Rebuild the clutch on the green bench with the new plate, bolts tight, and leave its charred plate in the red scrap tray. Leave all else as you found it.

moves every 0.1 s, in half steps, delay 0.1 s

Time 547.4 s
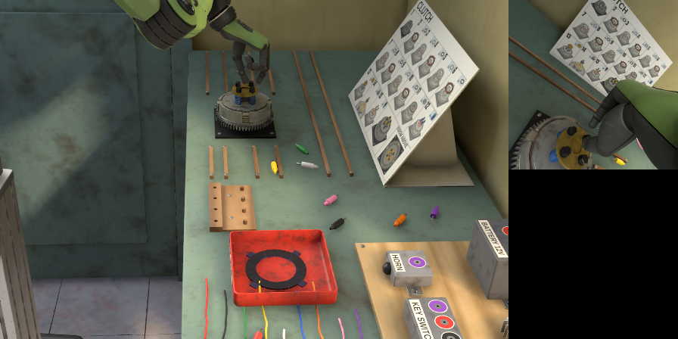C531 R502668633506598482600495504007t515531625i515562626m506543574r490540566e462610567

R490502517475392488500
R489502515477392482500
R490502510481392476500
R491504504485392474500
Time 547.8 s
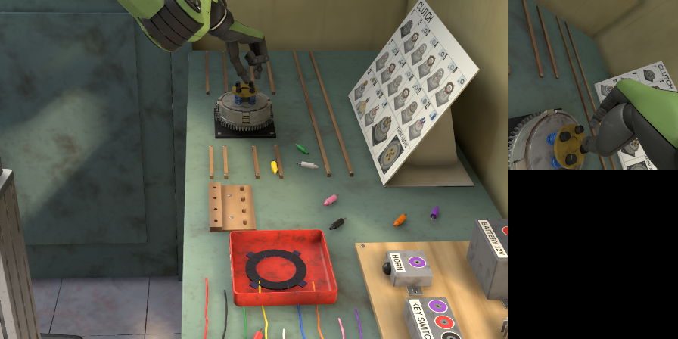C531 R501668636530593478568495573007t515531625i515562626m506543574r490540566e466606556

R493510500491390472500
R495516496497394475500
R497520492502414482500
R499520491506438488500
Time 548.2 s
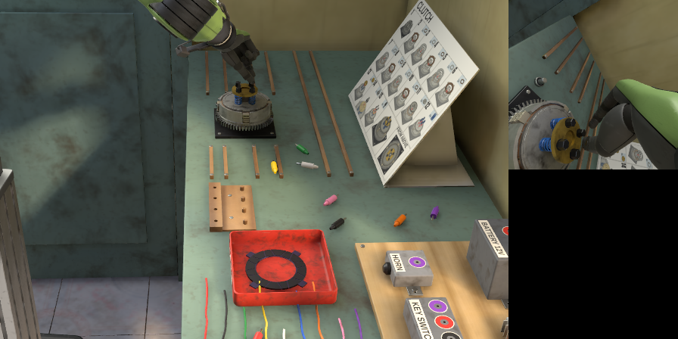C531 R501669638556582510488496599007t515531625i515562626m506543574r490540566e474594544

R499514496505466494500
R499504498503486498500
hold
hold
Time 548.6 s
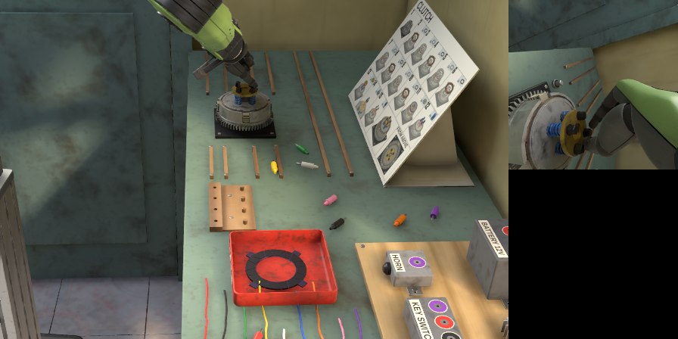C531 R501671638555579525466494594006t514531625i515562626m506543574r490540566e474593543

R500502500500502500500t501504500i501496500
R501502502500504500500t501507498i501492498m500500499r500500499
R501502502498512501500t502516495i502484494m500500497r500500497
R499500503496524505500t503521492i503480491
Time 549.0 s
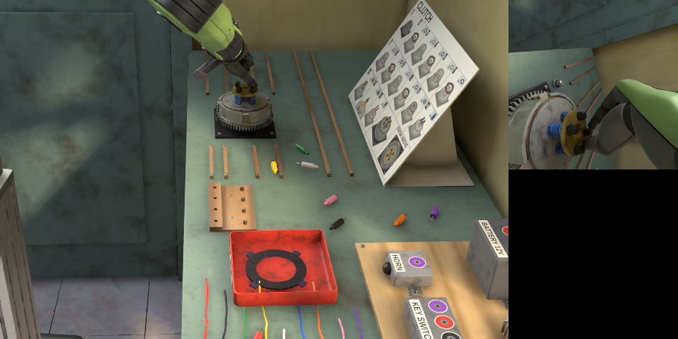C531 R501671638556579525467494594002t514534624i516559625m506543574r490540566e474593543

R499500506495544511500t502512496i502489496m500500497r500500497
R501500509496566515500t502505499i501495499m500500497r500500497
R504498509499586523500t502507498i501493498m500500497
R506498508504600527500t502509498i501492498m500500497r500500497
